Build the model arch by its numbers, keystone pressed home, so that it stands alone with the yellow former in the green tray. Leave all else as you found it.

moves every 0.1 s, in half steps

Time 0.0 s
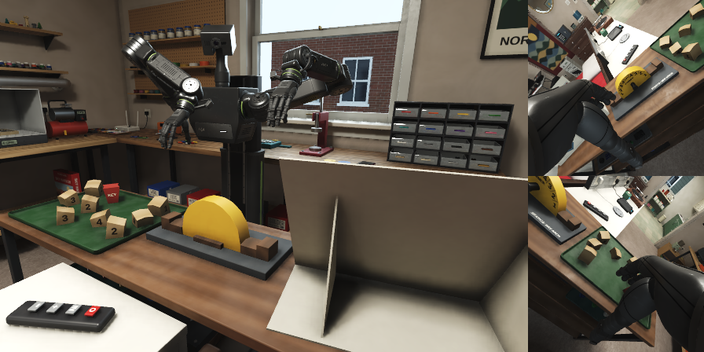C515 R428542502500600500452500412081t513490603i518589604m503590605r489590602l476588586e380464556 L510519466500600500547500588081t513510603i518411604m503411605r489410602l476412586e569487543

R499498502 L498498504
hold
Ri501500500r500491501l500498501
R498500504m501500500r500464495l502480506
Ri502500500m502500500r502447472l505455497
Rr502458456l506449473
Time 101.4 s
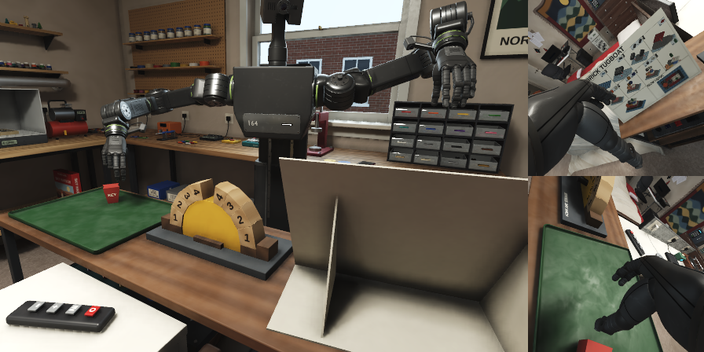C515 R389562471497600499535500406061t512502604i520576606m505576606r492533556l482533549e393511563 L593503411500600500525500597081t513510603i518411604m503410605r489410602l476412586e633472499

R398538578501468494500
R415536566502478496500
R445526545
R473514523502494501500
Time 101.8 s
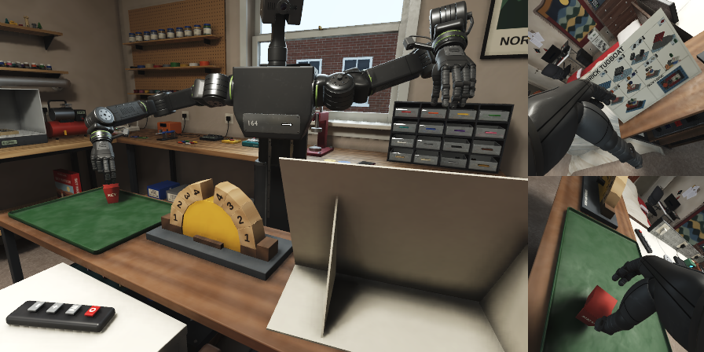C515 R377568481500600499546499411061t512502604i520576606m505576606r492533556l482533549e395513566 L593503411500600500525500597081t513510603i518411604m503410605r489410602l476412586e633472499

hold
hold
hold
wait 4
R501500498
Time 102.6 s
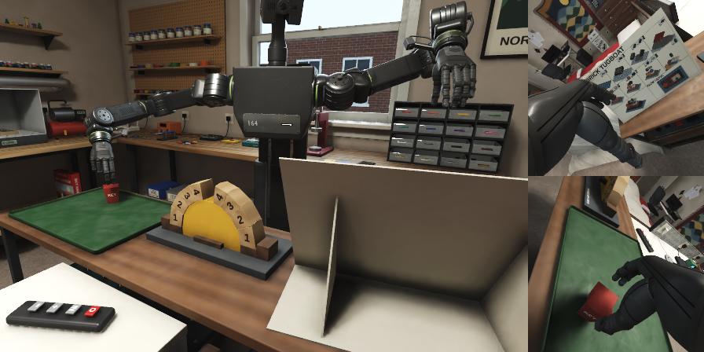C515 R376568481500600500547500412061t512502604i520576606m505576606r492533556l482533549e395513566 L593503411500600500525500597081t513510603i518411604m503410605r489410602l476412586e633472499

hold
hold
R502498501
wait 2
R502518501t500501500l501499501
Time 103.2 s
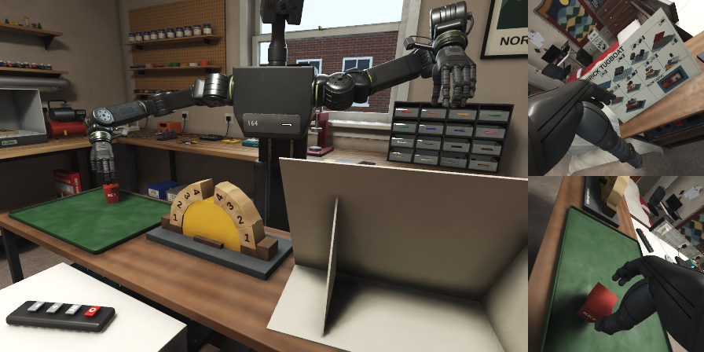C515 R376568481500600500547500412061t512502604i520576606m505576606r492533556l482533549e395513566 L593503411500600500525500597081t513510603i518411604m503411605r489410602l476412586e633472499

R502536501t500506500i500498500m500498499r500500499l501500500
R500546500t500502500i500499500r500501500
R499544502t500503500e499512493
R499536502t500507500i500496500m500496500r500500498l500500499e500510496
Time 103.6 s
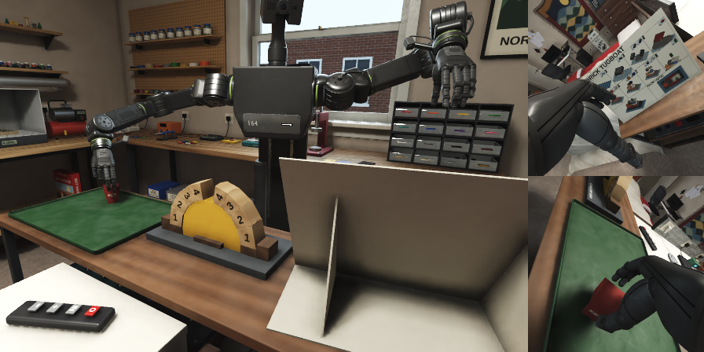C515 R376574481500600500547500412056t513506605i520574606m505574605r492534556l482533550e394513564 L593503411500600500525500597081t513510603i518411604m503410605r489410602l476412586e633472499

R501526503t500501500i499500500m500499500r500499500l500499500
R502516501t500498500i500499500m500499500
Rt500497500r500500501l500500501
hold
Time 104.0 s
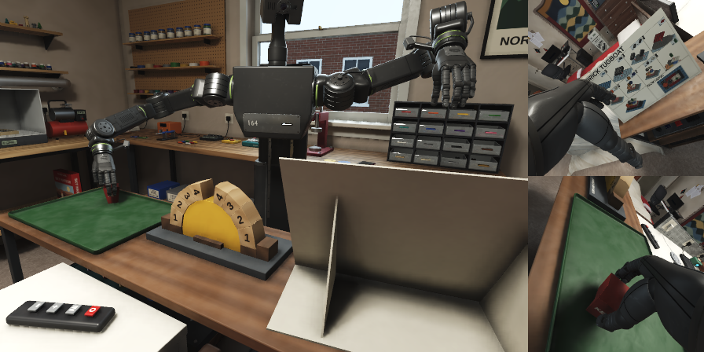C515 R376578481500600500547500412054t512507605i520573606m505573605r492533556l482533550e394514564 L593503411500600500525500597081t513510603i518411604m503411605r489410602l476412586e633472499

hold
hold
Rt500505500i500495500m500495500
Rt500511500i500489500m500489500
Rt500511500i500489500m500488500
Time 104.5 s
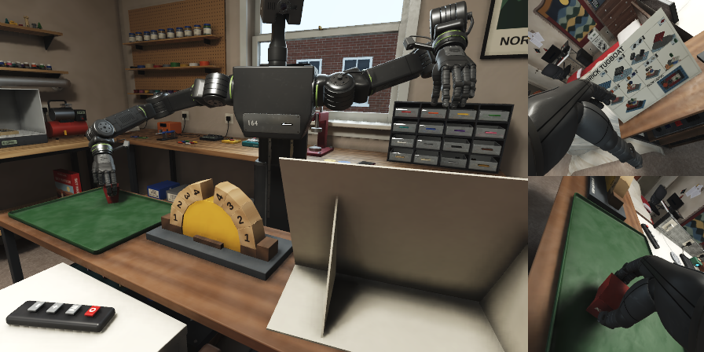C515 R376578481500600500547500412041t513512605i520566606m505566605r492533556l482533550e394514564 L593503411500600500525500597081t513510603i518411604m503410605r489410602l476412586e633472499

Rt500511500i500488500m500488500
Rt500503499i499500499m500500499r500500499
Rt501508499i499499499m500500499r500500498l500500498
R501496503t501510499r500500497
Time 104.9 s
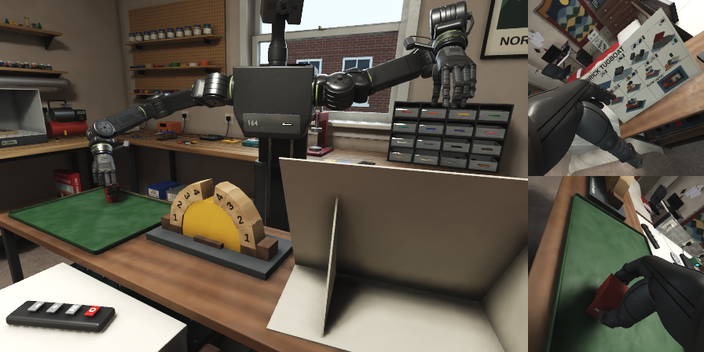C515 R376578481500600500547500412041t513512605i520565605m505566605r492533554l482533549e394514564 L593503411500600500525500597081t513510603i518411604m503411605r489410602l476412586e633472499

R499488502t501509499i500496500m500496499l501500498
R502474501i500495500r500500498l501500498
R503460499
R515440492500504500500r500500498l500500498
